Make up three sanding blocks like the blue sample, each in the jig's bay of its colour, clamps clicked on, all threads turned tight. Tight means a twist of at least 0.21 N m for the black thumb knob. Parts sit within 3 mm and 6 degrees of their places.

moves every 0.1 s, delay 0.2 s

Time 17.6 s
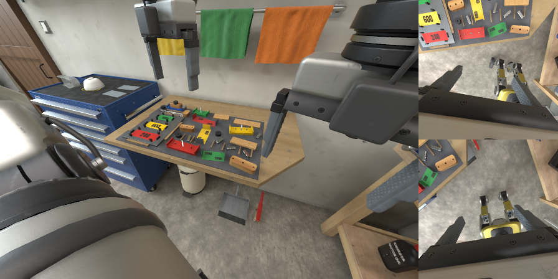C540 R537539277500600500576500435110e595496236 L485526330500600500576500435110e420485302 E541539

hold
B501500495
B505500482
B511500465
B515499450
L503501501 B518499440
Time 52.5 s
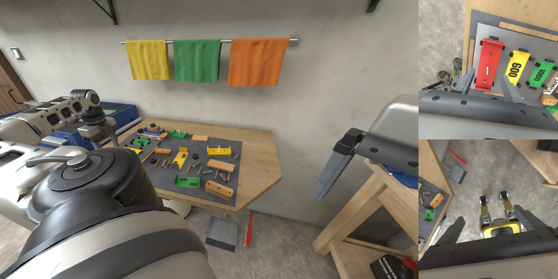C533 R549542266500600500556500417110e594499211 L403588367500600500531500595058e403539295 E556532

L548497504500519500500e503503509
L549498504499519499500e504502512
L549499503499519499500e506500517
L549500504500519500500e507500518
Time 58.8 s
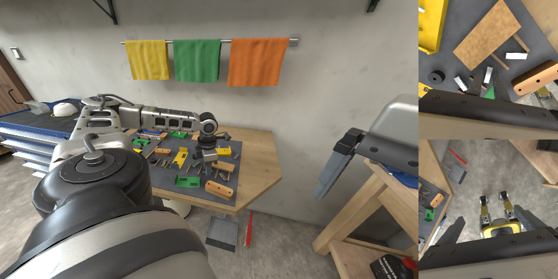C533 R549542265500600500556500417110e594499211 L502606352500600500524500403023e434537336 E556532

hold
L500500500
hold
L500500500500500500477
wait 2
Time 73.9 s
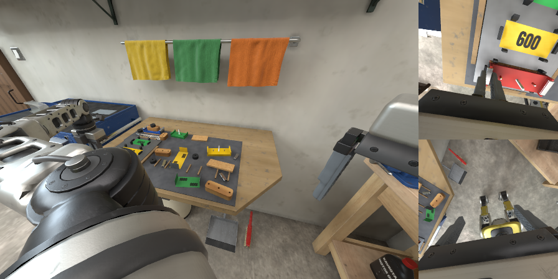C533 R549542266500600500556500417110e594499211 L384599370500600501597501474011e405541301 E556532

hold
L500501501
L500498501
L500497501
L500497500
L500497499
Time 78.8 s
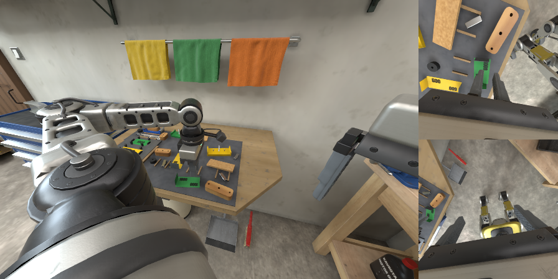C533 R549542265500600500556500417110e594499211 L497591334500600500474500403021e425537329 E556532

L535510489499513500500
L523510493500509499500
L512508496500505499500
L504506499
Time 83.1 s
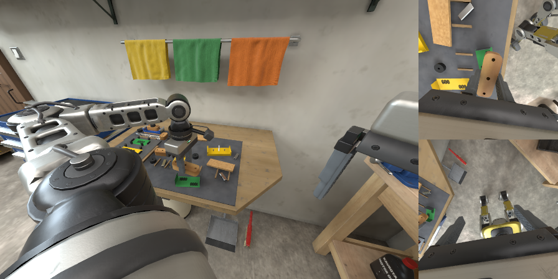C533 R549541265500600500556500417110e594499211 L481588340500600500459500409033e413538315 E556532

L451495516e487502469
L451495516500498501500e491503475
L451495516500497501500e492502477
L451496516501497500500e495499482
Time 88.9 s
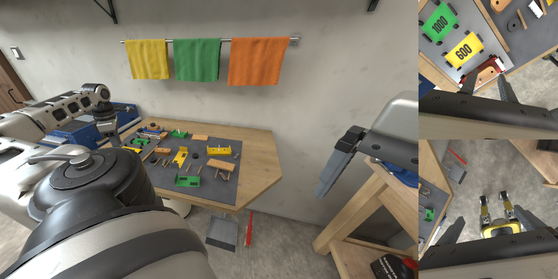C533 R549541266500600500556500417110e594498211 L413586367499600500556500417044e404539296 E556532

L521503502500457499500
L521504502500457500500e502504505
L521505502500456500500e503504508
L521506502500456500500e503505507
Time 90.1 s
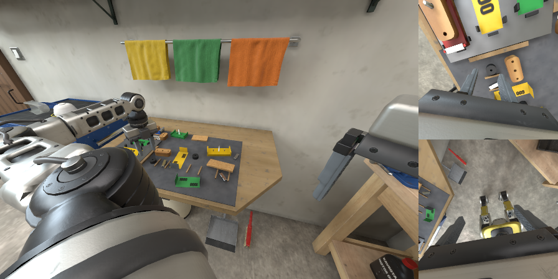C533 R549542265500600500556500417110e594499211 L438594370500600500565500576044e407543305 E556532

L502506500
L500503500
L500501500
hold
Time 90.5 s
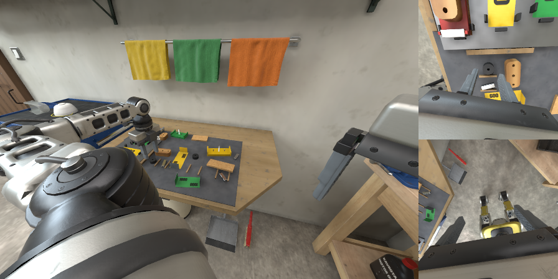C533 R549542265500600500556500417110e594499211 L441598370499600500550501586044e408543306 E556532

hold
hold
L499506500
L498511501501500499500
L498515501
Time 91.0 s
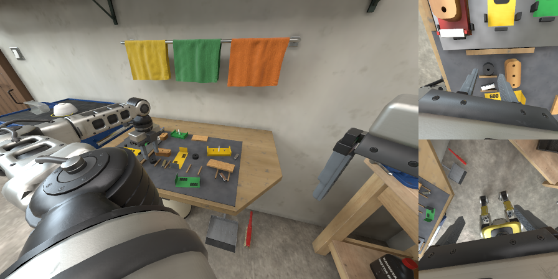C533 R549542265500600500556500417110e594499211 L441598370500600500551500586044e408543306 E556532

L499515500
L500513500
L500510500
L500507500
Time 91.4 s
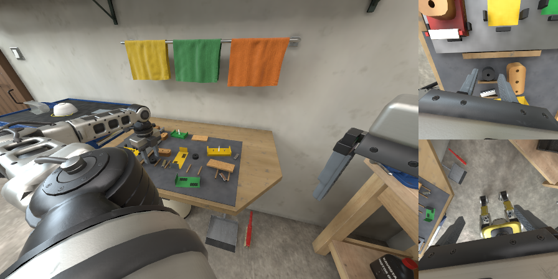C533 R549542265500600500556500417110e594499211 L440605370500600501551499586044e408544305 E556532

L500504500e500504499
L500502500
hold
hold
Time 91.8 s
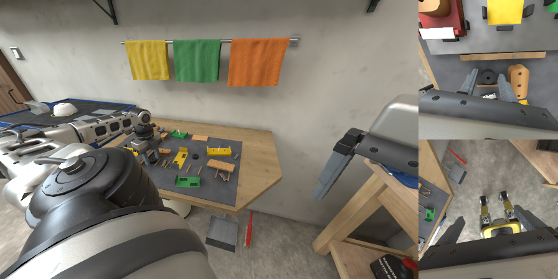C533 R549542265500600500556500417110e594499211 L440607370500600501551499586044e408545305 E556532

L500500500500499500479
hold
hold
hold
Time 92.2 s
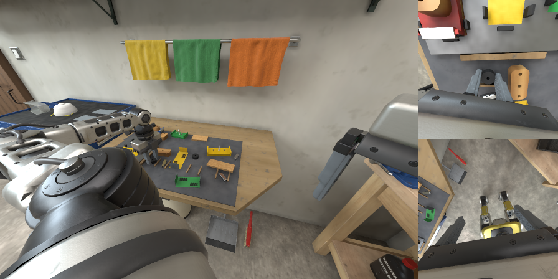C533 R549542265500600500556500417110e594499211 L440608370500600501550499587029e408545305 E556532

L500498500500500500493
L500486500500500500504
L499474500500499500500
L492471499500493500500
L482474498500484500500
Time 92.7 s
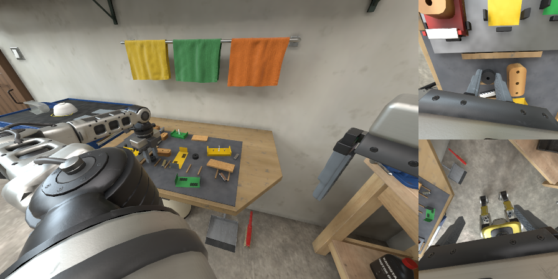C533 R549542265500600500556500417110e594499211 L440602370500600501549499587029e407544305 E556532

L471478497499473500500e495501488
L463480496499465500500e495502487
L460482496500461500500e495500487
L459485496500461501500e496499489
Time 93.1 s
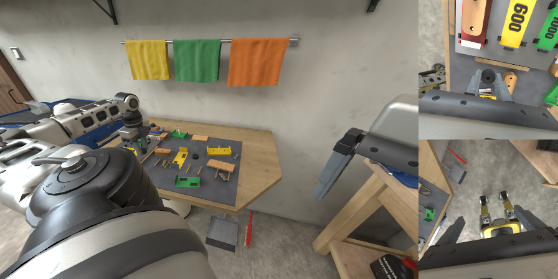C533 R549542265500600500556500417110e594499211 L430592369501600500521499598029e406543302 E556532

L459488496500461501500e497499491
L460491496500462500500e497497492
L464496496500466500500
L470500496500472500500
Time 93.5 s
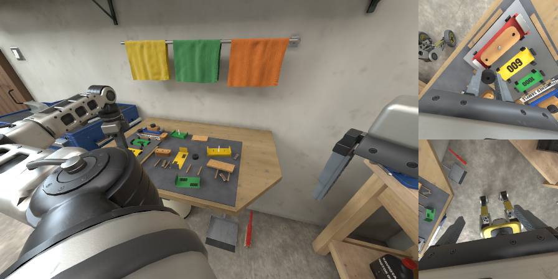C533 R549542266500600500556500417110e594499211 L410586367500600501456500590029e404543296 E556532

L479505498500481501500
L488508499500489501500
L495507500500495500500
L499505500
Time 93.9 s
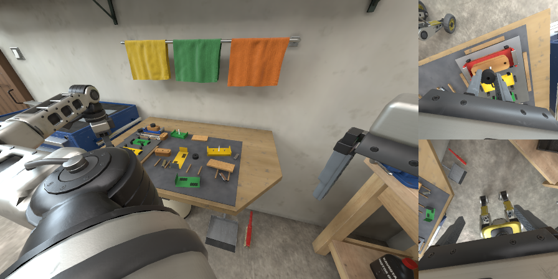C533 R549542265500600500556500417110e594499211 L401587366500600500431500572029e403543294 E556532

L500503500500500500500
hold
hold
hold
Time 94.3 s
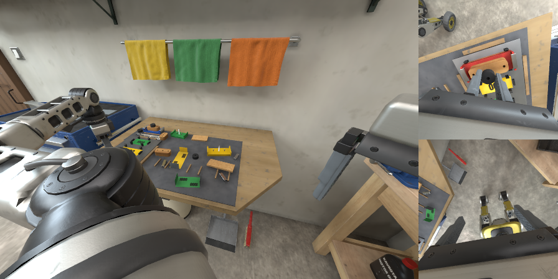C533 R549542265500600500556500417110e594499211 L400589366500600500430500571029e403543294 E556532

hold
L500501500
L500503500
L500505500500499500500
L500506500
L500506500
L500506500
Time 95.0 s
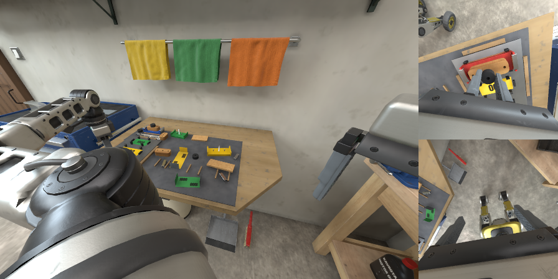C533 R549542265500600500556500417110e594499211 L400591366500600500429500571029e403544294 E556532

L500506500
L500505500
L500503500
hold
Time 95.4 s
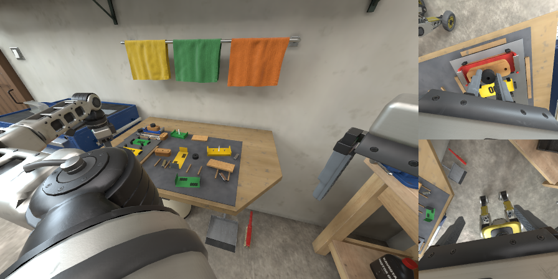C533 R549542265500600500556500417110e594499211 L400593366500600500429500571029e403544294 E556532

hold
L500501500500523500500
L500501500500545500500
L500501500500553500500
L500501500500553500500e500499500
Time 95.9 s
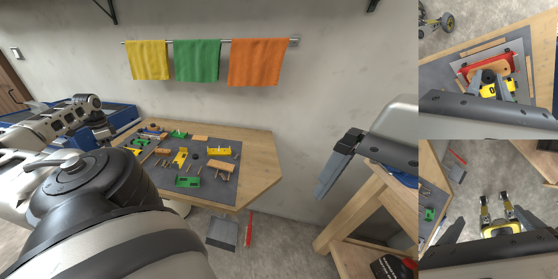C533 R549542266500600500556500417110e594499211 L400593366500600501447499585029e403544294 E556532

L500501500500554500500
L500501500500554501500
L500501500500554501500
L500501500499554500500
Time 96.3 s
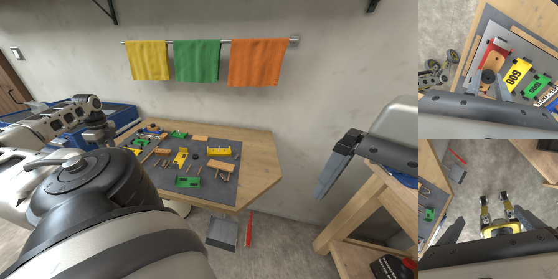C533 R549542266500600500556500417110e594499211 L400594366500600501514499599029e403543294 E556532

L500501500499554500500e500498500
L500500500500554500500
L500500500500554500500
L500501500500554500500
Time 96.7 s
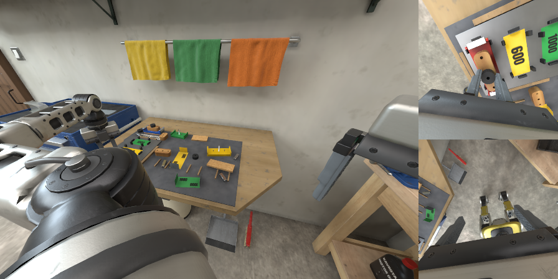C533 R549541265500600500556500417110e594499211 L400593366500600500587500550029e403541294 E556532

L500500500500554501500
L500500500500554501500e500500499
L499500500500554500500
L499500500500553500500
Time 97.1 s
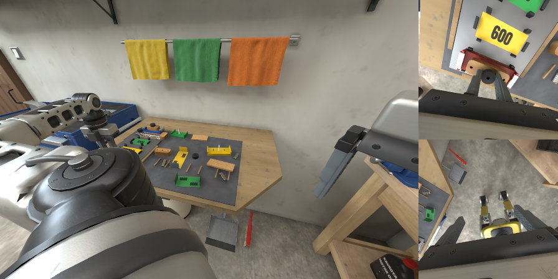C533 R549541266500600500556500417110e594499211 L400593366500600500598500481029e403539294 E556532

L500500500500553501500
L500500500500554501500
L500500500500554500500
L500500500500554500500e500501499
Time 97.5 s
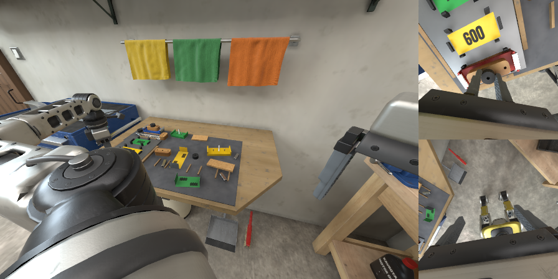C533 R549541265500600500556500417110e594499211 L400593366500600500546500411029e403539294 E556532

L500500500500554500500
L500500500500554500500
L500500500500554500500
L500500500500554500500
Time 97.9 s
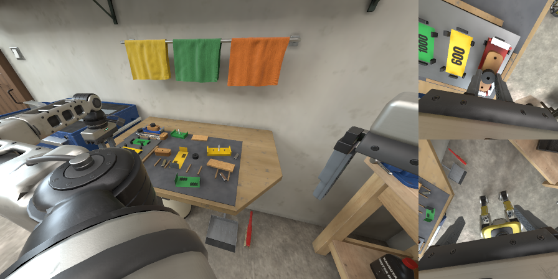C533 R549541265500600500556500417110e594499211 L400593366500600500477500403029e403539294 E556532

L500500500500554500500
L500500500500550500500e500502499
L500500500500531500500
L500500500500511500500
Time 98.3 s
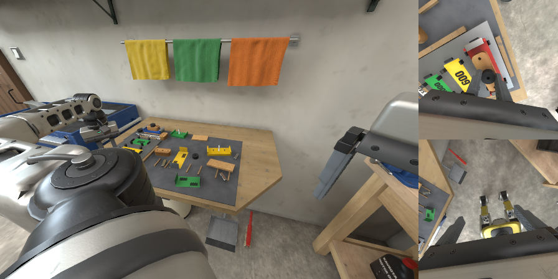C533 R549541265500600500556500417110e594499211 L400593366499600500414499449029e403537294 E556532

L500500501500502500500
hold
L500500500500500500510
L500500500500500500509
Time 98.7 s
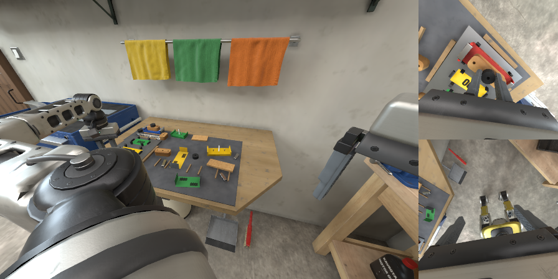C533 R549541266500600500556500417110e594499211 L400593366499600500403499475029e403538294 E556532

L500500500500496500500
L500500500501477500500
L500500500501456500500
L500500500500447500500
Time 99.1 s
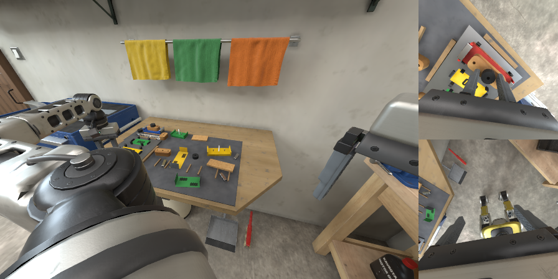C533 R549541265500600500556500417110e594499211 L400593366499600500405499469038e403538294 E556532

L500500500500445499500
L500500500500444499500e500503500
L500500500500444500500
L500500500500445500500
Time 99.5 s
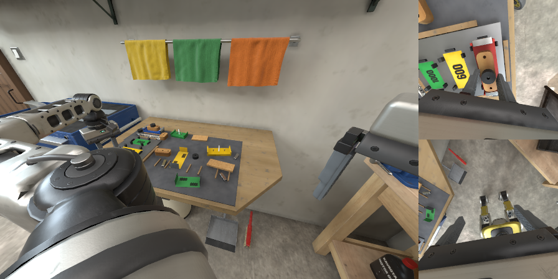C533 R549541265500600500556500417110e594499211 L400593366500600501455500411038e403538294 E556532

L500500500500445500500e500502499
L500500500500444500500
L500500500500444500500
L500500500500444500500e501505502
